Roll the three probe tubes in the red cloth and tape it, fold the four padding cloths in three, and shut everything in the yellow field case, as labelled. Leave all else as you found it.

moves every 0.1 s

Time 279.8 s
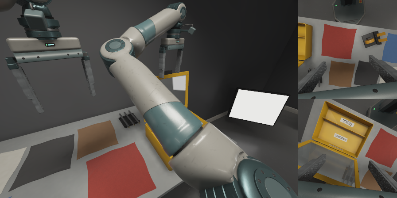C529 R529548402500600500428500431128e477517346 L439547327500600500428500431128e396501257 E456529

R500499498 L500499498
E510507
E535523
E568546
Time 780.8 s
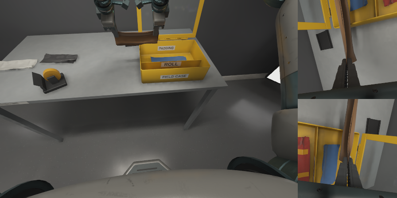C555 R509581420496586551494449586003e581511337 L455581416496586551506551414003e399510320 E494554

B509430500
B508433500
B507438500
B506444500
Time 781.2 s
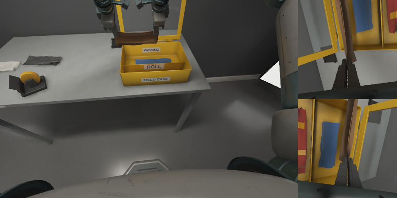C555 R509581419496586551494449586003e581511337 L455581415496586551506551414003e398510320 E494554

B506451500
B505458500
B504466500
B503475500
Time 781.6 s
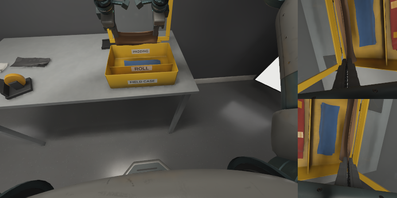C555 R509581419496586551494449586003e580511337 L455581415496586551506551414003e398510320 E494554

B502485500
B501493500
hold
hold
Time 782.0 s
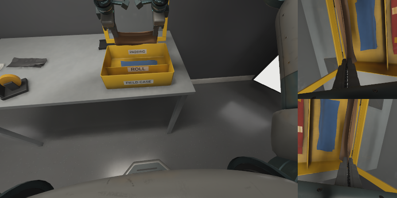C555 R509581419496586551494449586003e581511337 L455581415496586551506551414003e398510320 E494554

hold
hold
hold
hold
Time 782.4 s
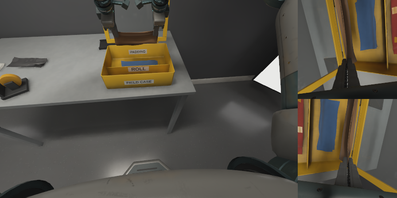C555 R509581420496586551494449586003e581511337 L455581416496586551506551414003e399510320 E494554

hold
R499501499 L499501500
R500505501 L500505501
R500513504 L500513504
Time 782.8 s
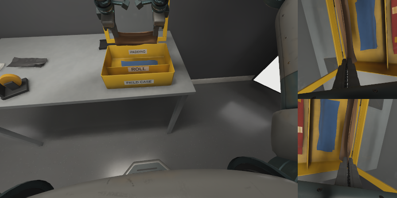C555 R509581420496586551494449586003e581511337 L455581416496586551506551414003e399510320 E494554

R501520507 L501520507
R501527510 L500527510499500500500
R501532511499500500500 L500531511
R501534512 L500534512
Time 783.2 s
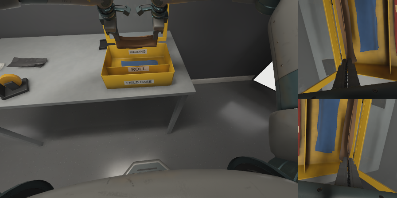C555 R509589423497586550494449586003e580516339 L455589419496586550506550414003e401515323 E494554

R501536512 L501535512
R501536512 L501536512
R501537512 L500537512
R500536510 L500537510
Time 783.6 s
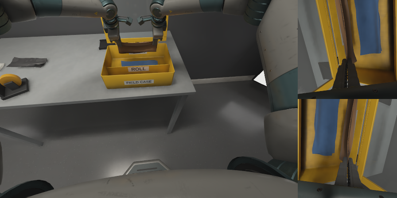C555 R509600427496587550494450586003e578523342 L455600423496587550506550414003e403522326 E494554

R500536507 L500537507
R500536500 L500536500e507521508
R501536493e498519504 L501536492
R502535485e502514502 L502534485
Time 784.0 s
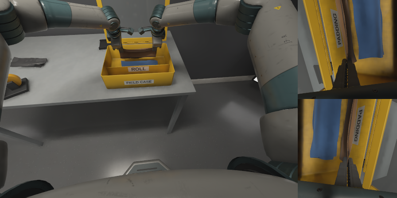C555 R509612428497587550494450586003e577530343 L455612424496586550506550414003e404528328 E494554

R502532480501499500500e506513501 L502533479501500500500
R502531476502499500500e508514501 L502530477502500500500
R502529475502500500500e509513500 L502529475
R503526475502500500500e506512501 L503526475502500500500
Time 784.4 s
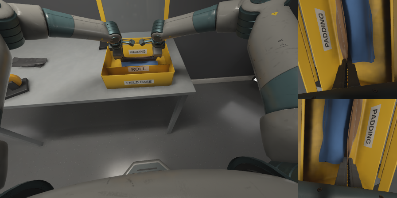C555 R510622422496586552493448585003e579533344 L456622418496585552506552415003e402531328 E494554

R503522477e507510500 L502523476
R502516481e505508500 L501517480
R501511485e503506500 L501511485
R501506491
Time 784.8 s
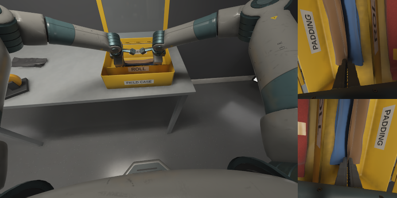C555 R510628416496585553494447585003e581535344 L456628412496585553506553415003e400534327 E494554

hold
hold
hold
hold
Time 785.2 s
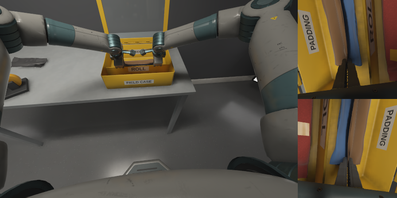C555 R510629415496585553494447585003e582535344 L457629411496585553506553415003e399534327 E494554

hold
R500498500501500500510 L500498500500500500510
R500496501501500500513 L500497501500500500513
R499495502 L500495503
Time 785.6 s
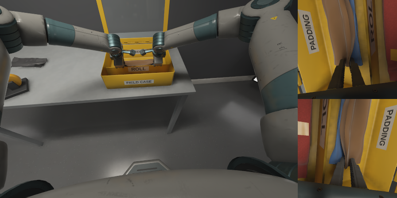C555 R511629415496585553494447584016e582535344 L456629411496585553506553415016e399534327 E494554

R499493502 L500493503
R500493500 L500492500
R500492496500500500504 L500492495500500500504
R501490489 L501490488
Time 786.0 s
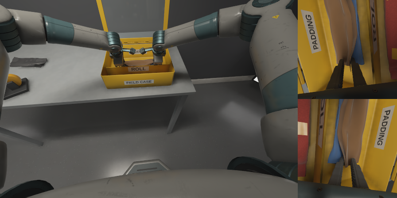C555 R510627416496585553494447584020e582535343 L456627412496585553506553415020e399533327 E494554

R501487483 L502487483
R502483480499500500500 L502484481499500500500
R502481480497500500504 L502481480498500500504
R502479482495500500500 L501479482496500500500
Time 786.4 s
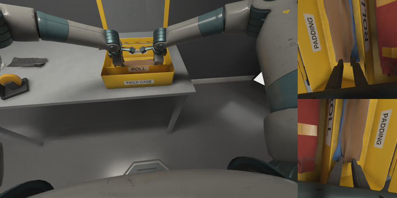C555 R511622410496585552494448585024e584531342 L457622406496585552506552415024e397529326 E494554

R502479484494500499500 L502478484495500499500
R501481488 L501482487495500499500
R501484491496500500503 L501484491495500500503
R501486493495500500500 L500486493495500500500
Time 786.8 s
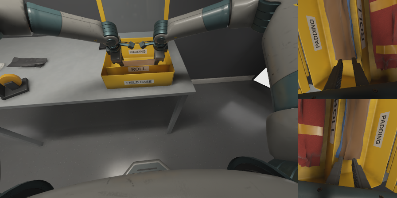C555 R511617407496588548493452588027e586527341 L457617403497588547506548412027e396525324 E494554

R501485492493500500505 L501485493493500500505
R502479489489500499500e495487498 L501478489489499499500
R502471485484500498505 L501471485484499499505
R502464485480500498500 L501465484480499498500
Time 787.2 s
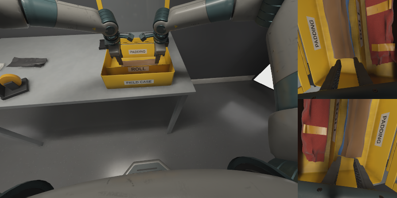C555 R512612404497592539493461592037e586523340 L457612400497592539507539408037e396522323 E494554

R500461486477499498505 L502462484477500498505
R500462489477499498500 L502461486477499498500
R499463491478498498500 L503463488478499498500
R500470492482499499500 L502470491482499498500e523497508
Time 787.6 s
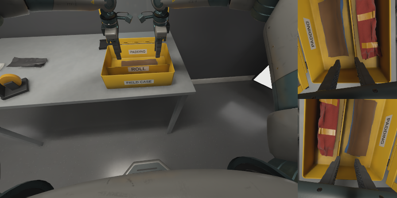C555 R512600401499599516492484598042e581520340 L458600396498599516509516402042e401519324 E494554

R500477493486499499500 L502478493486500498500
R500486495 L501486495
L501493496496500500500
hold
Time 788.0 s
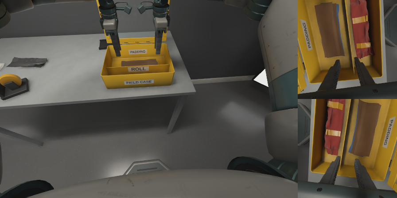C555 R512595399499600504491496600042e577519341 L458595395500600504509504400042e405518325 E494554

hold
R500499499500500500500 L499499499
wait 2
L500499499 B500503500
B501508500
